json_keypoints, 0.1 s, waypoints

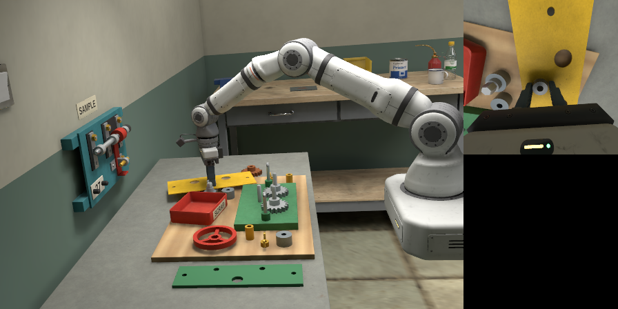R 695 -262 44, 0 0 -100, 31 -95 0, 34. Base. Camera 389 1242 589, 15 -95 -29, -99 -13 -8
{"arm": {"points": [695.6, -262.0, 164.2, 687.0, -236.0, 44.3, 703.9, -287.3, 44.1]}, "base": [0.0, 0.0, 0.000]}

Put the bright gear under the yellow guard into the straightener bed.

{"arm": {"points": [696.1, -261.0, 164.1, 692.1, -234.2, 44.2, 699.4, -287.4, 44.1]}}
